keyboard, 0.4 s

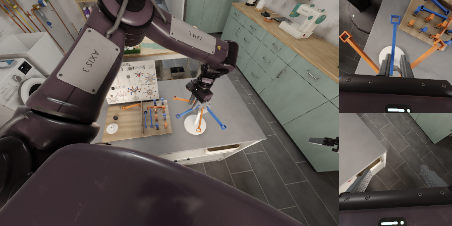R 569 387 108, 40 83 39, 86 -20 -47, 110. L 115 468 348, -21 97 -11, -48 -1 88, 20. Base. Head 22 57. Camera 1610, 0 84 54, 100 0 0

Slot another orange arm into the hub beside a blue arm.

R> a1 L> a96 r7 w41 i1 e4 l5 z4
